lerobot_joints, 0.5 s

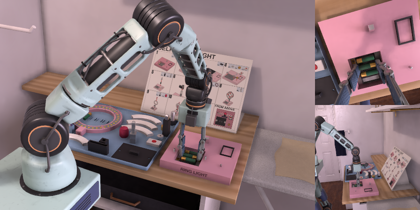R joints 54 42 34 103 -33 45 -5, 472 -234 39, 1 -1 -100, 6 -100 1, 49. Torso joints 437. Base. Camera -559 -526 754, 82 34 -45, 41 -91 5
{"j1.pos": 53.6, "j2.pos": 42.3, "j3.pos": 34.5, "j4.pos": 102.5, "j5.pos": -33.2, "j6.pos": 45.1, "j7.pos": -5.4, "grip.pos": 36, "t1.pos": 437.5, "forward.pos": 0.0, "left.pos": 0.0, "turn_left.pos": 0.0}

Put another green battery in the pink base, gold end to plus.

{"j1.pos": 53.6, "j2.pos": 42.4, "j3.pos": 34.5, "j4.pos": 102.5, "j5.pos": -33.2, "j6.pos": 45.1, "j7.pos": -5.5, "grip.pos": 46, "t1.pos": 437.5, "forward.pos": 0.1, "left.pos": 0.0, "turn_left.pos": 0.0}
